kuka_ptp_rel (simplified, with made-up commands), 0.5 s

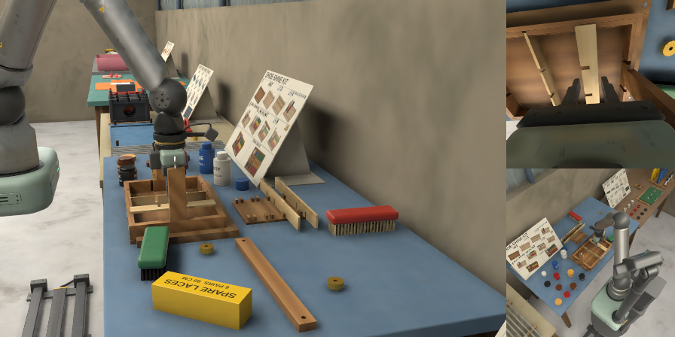R joints 44 30 12 119 -11 33 -25, 405 -252 55, 0 0 -100, 0 -100 0, 39. Torso joints 517. Base. Camera 289 -1325 441, 25 93 -28, 96 -26 0

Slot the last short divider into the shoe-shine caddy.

PTP_REL {A1 -23.91, A2 -1.12, A3 -19.50, A4 6.09, A5 -18.26, A6 -10.24, A7 24.47}
